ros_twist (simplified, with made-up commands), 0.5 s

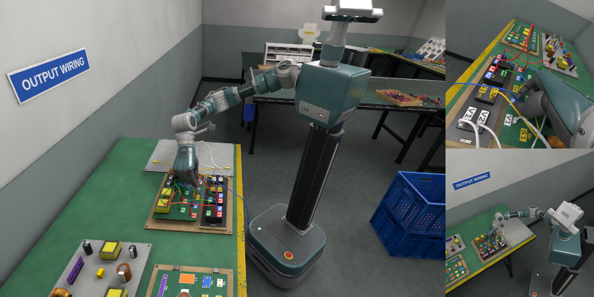R 588 -91 855, -17 26 -95, 75 66 5, 0, tips 15 36 124, 16 57 125, 7 45 63, -10 43 56, -22 42 51. Base. Camera 942 457 1425, -55 -64 -54, -78 62 5

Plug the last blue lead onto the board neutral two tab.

twist: {linear: {x: 0.008, y: -0.008, z: 0.002}, angular: {x: -0.15, y: -0.15, z: 0.00}}
gripper: {position: 0.000}
thumb: {thumb_x: 0.000, thumb_y: 0.000, thumb_z: 0.000}
index: {index_x: 0.000, index_y: 0.000, index_z: 0.000}
middle: {middle_x: 0.000, middle_y: 0.000, middle_z: 0.000}
ring: {ring_x: 0.000, ring_y: 0.000, ring_z: 0.000}
little: {little_x: 0.000, little_y: 0.000, little_z: 0.000}
cmd_vel: {linear: {x: 0.000, y: 0.000}, angular: {z: 0.000}}
